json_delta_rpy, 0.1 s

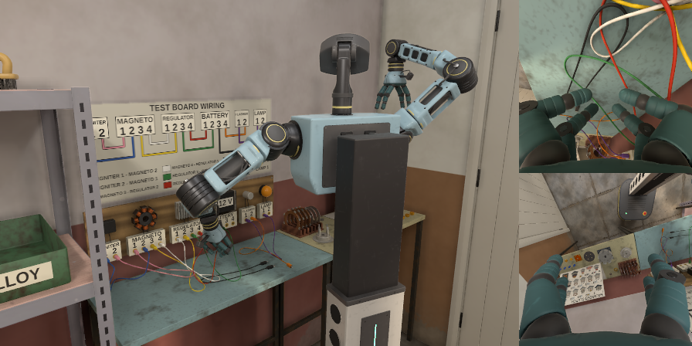R 266 -392 625, 0 0 -100, 0 100 0, 112, tips 19 -66 131, 19 66 131, -19 66 131, -19 -66 131. L 328 331 86, 20 -29 -94, 82 57 0, 29, tips 19 23 109, 19 -23 109, -19 -18 131, -19 18 131. Base. Camera -946 686 692, 90 -37 -22, -38 -93 -1

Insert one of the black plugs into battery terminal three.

{"left": {"position": {"x": 1.7, "y": -22.6, "z": -3.8}, "rotation": {"roll": 0.0, "pitch": -0.1, "yaw": -2.9}, "grip": 0.27}}
